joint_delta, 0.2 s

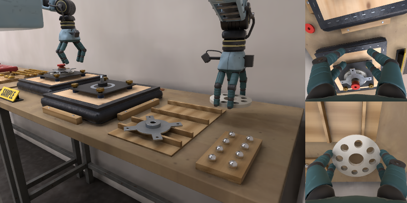R joints 45 76 -61 86 80 -75 9, 443 -478 69, 1 -1 -100, 100 1 1, 104, tips 19 -59 131, 19 61 131, -19 60 131, -19 -60 131. L joints 100 61 -112 121 -93 76 -133, 402 224 151, 0 0 -100, -98 21 0, 49, tips 18 33 131, 19 -33 131, -19 -33 131, -19 33 131. Torso joints 740. Base. Camera -182 -669 255, 76 58 -30, 60 -80 -3

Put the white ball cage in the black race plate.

R501510499652476473633485t499515502i500475503m500477503r500523503 L500500500500499499500501t500500500i500500500m500500501r500500500 B500500500
